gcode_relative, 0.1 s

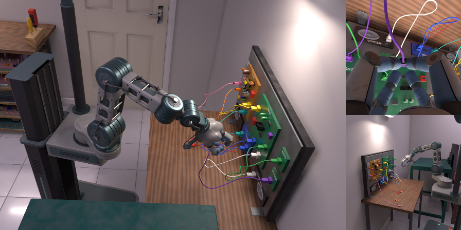R 638 -55 280, 55 38 -75, 0 89 46, 18, tips 0 -18 156, 18 0 155, 0 19 157, -19 0 157. Base. Camera 528 -918 1068, -9 78 -62, 98 18 9

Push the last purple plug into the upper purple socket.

G91 G1 X15.3 Y3.7 Z14.7 A0.4 B-0.7 C-5.2 S2.9
